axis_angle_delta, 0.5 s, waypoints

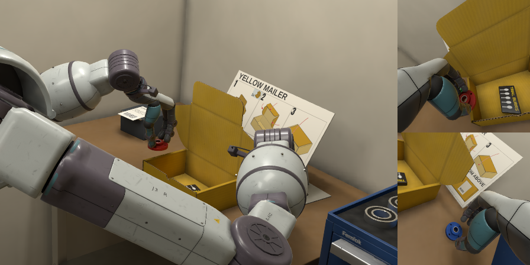R 829 -167 70, 0 0 -100, 92 39 0, 44, tips 22 25 154, 30 90 155, 6 90 155. L 757 215 141, 4 -4 -100, -98 -22 -3, 34, tips 20 -30 153, 31 -82 155, 5 -87 154. Base. Camera -324 -1127 873, 63 68 -38, 75 -65 7

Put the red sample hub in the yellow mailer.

right position: 0.0 0.0 0.0; gripper: 4.4; thumb: 0.0 0.0 0.0; index: 0.0 0.0 0.0; middle: 0.0 0.0 0.0
left position: 0.6 -4.3 -1.3; rotation: 0.56 0.32 0.76 3.5; gripper: 1.9; thumb: 0.4 -2.7 -0.7; index: -0.1 1.9 -0.6; middle: 0.0 0.7 -0.2
base: 0.0 0.0 0.0
